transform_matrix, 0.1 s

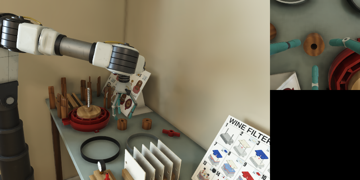R 476 -297 75, -1 1 -100, -54 84 1, 71, tips 0 -42 199, 36 21 199, -36 21 199. Base. Camera -320 -1073 674, 70 61 -37, 67 -74 6
matrix: -0.841 -0.541 -0.011 0.476 -0.541 0.841 0.007 -0.297 0.006 0.012 -1.000 0.075; gripper: 0.071; thumb: 0.000 -0.042 0.199; index: 0.036 0.021 0.199; middle: -0.036 0.021 0.199
base: 0.000 0.000 0.000

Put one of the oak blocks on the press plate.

matrix: -0.841 -0.542 -0.004 0.478 -0.542 0.841 0.004 -0.300 0.001 0.006 -1.000 0.071
